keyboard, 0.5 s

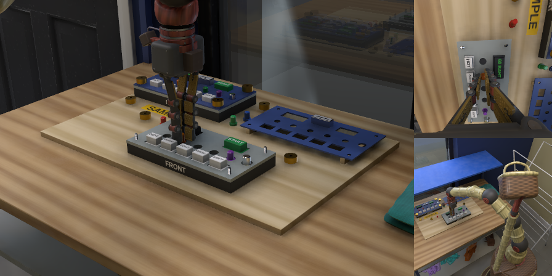R -67 525 1162, -2 100 -2, 66 3 75, 9. Base. Camera 589, -1 42 91, 100 3 0

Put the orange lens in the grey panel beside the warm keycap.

> z6
